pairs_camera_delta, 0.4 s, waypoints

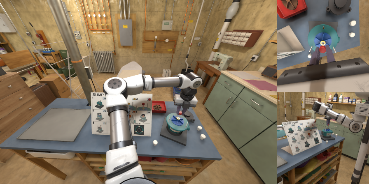R 262 128 576, 0 82 58, 99 9 -14, 21. Base. Camera 629, 0 -82 -57

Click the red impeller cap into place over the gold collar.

position x=+0 y=+20 z=+15 grip=-21 | base forward=+0 left=+0 turn_left=+0.0
